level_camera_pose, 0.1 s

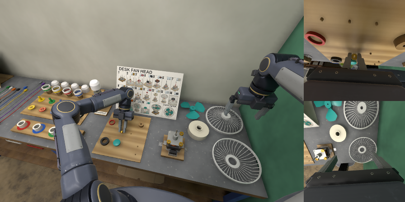R 371 428 347, 0 100 0, 98 0 -20, 110. L -175 682 430, -13 79 -60, 98 0 -21, 17. Base. Camera 711, 0 71 70, 100 0 0
R593607337500600500598500480110 L456671357487579440598500479017 B500500500

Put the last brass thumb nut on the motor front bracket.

L456671358486576436598500479000
